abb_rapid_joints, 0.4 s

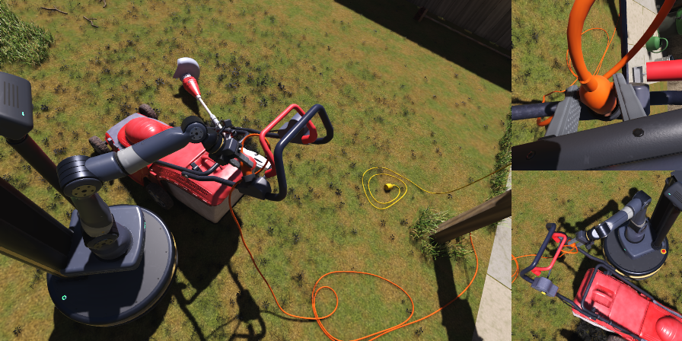R joints -21 15 61 149 -63 -43, 597 95 915, 75 -21 -63, 57 -28 77, 39. Torso joints 88. Camera 449 -402 1715, 19 50 -84, 98 -13 14
MoveAbsJ [-20.8,14.7,60.9,149.1,-63.5,-43.3], vmax, fine, tool0;
g_MoveTo 38.9;
Set_torso [88.3];

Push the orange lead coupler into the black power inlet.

MoveAbsJ [-20.2,14.8,61.1,149.4,-63.2,-43.6], vmax, fine, tool0;
g_MoveTo 28.9;
